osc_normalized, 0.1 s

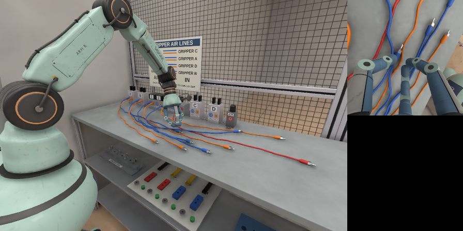R 471 -103 50, -20 -36 -91, -98 8 18, 15, tips 0 -26 147, 8 5 147, -8 5 146. Base. Camera -121 -554 366, 74 58 -34, 61 -79 -2

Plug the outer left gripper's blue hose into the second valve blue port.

[-0.007, -0.061, -0.043, 0.016, 0.050, -0.027, 0.79, 0.000, 0.000, 0.000, 0.000, 0.000, 0.000, 0.000, 0.000, 0.000, 0.000, 0.000, 0.000]
